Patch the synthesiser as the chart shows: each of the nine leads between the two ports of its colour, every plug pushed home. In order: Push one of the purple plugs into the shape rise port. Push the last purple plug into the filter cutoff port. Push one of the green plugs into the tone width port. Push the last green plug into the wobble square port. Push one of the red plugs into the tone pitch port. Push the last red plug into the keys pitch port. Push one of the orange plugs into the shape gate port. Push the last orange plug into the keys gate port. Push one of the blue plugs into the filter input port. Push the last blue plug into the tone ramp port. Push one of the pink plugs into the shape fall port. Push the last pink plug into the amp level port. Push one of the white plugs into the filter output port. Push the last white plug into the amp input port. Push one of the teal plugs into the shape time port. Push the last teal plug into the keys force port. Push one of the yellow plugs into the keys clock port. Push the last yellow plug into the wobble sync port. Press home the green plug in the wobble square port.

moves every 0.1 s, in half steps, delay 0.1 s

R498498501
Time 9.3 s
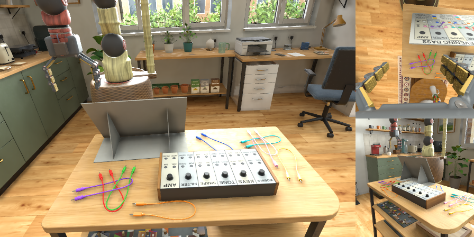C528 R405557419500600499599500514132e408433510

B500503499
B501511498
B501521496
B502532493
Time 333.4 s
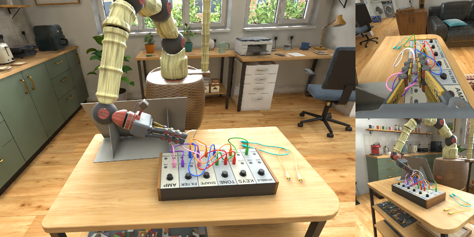C528 R495603403592540503503501400010e455488457

R511540501
R507520502500500500500
hold
hold
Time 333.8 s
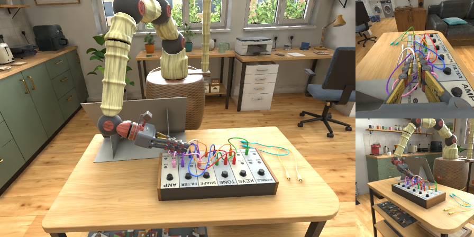C528 R497612403592540502502500400010e455495454

hold
hold
hold
R504498502
hold
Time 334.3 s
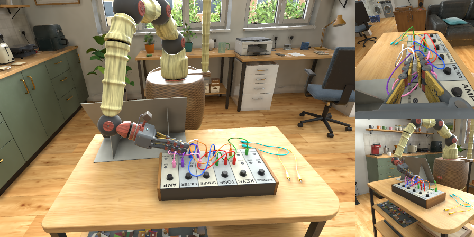C528 R497612403592540502502500400010e455495454

hold
hold
R503484503
R505468503
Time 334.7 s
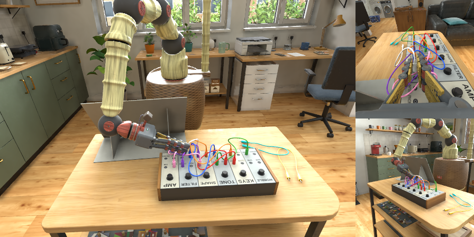C528 R498612403592540502502500400010e455495453

R506446500
R504432502500500503500
R501426502500500506500
R500428503500500506500
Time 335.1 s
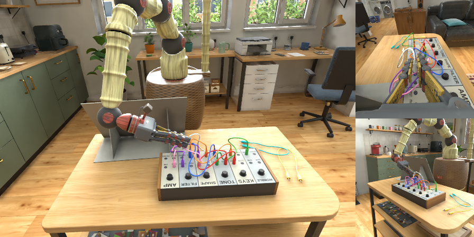C528 R498603403591541501501500400010e457487457

R500440503500498506500
R500458503
R500478500
R500492500500500500500
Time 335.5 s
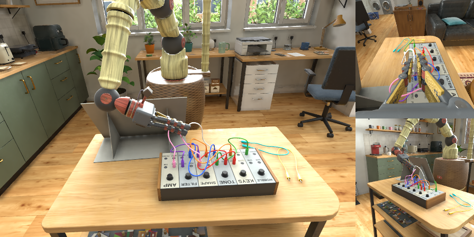C528 R498591403589545501501500400010e460476462

hold
hold
hold
R503496503
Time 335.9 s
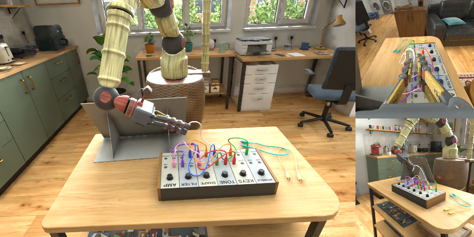C528 R498590403589545501501500400010e460476462

R503496503
hold
hold
R500510503500500497500
R498528504
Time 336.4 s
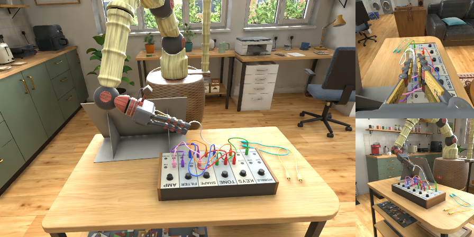C528 R498590403589545501501500400010e460476463

R497550503500500494500
R496562501499502493500
R500566503500502494500
R501560502
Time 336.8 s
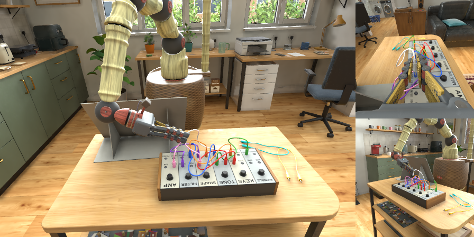C528 R497602403591540501501500400010e457485458

R504548502500500500500
R505534503
R504518505
hold
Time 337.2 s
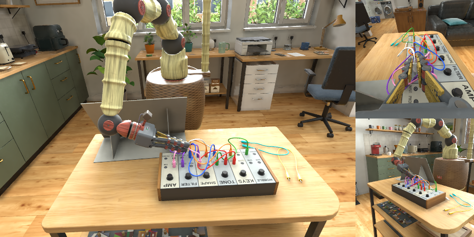C528 R498611403592540502501501400010e455494454

hold
hold
hold
hold
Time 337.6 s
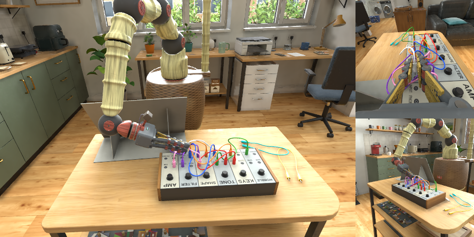C528 R498612403592540501501501400010e455495454

R500498500
hold
hold
hold
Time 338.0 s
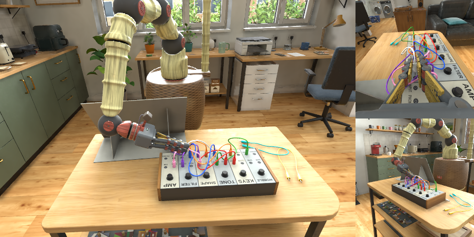C528 R497612403592540501501501400010e455495454

R504504502
R507512502
R507516502
R504512502
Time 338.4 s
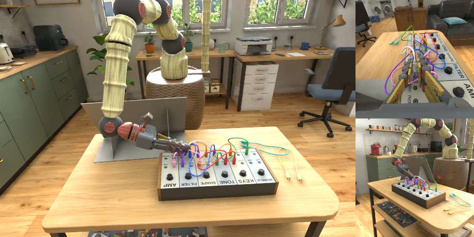C528 R498614403592540502501501400010e455496453

R503506503
hold
hold
R501504502
